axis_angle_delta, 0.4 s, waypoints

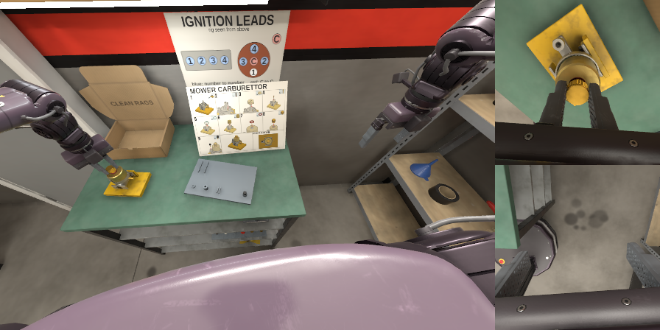R 390 -474 267, 0 0 -100, 0 -100 0, 110. L 548 420 130, 0 0 -100, 63 -77 0, 24. Base. Camera 126 -14 632, 56 -11 -82, -18 -98 0

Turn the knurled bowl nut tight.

right position: 0.0 0.0 0.0; rotation: -0.50 -0.87 0.01 0.1
left position: 0.0 0.0 0.0; rotation: 0.00 0.00 -1.00 51.9; gripper: 0.0
base: 0.0 0.0 0.0
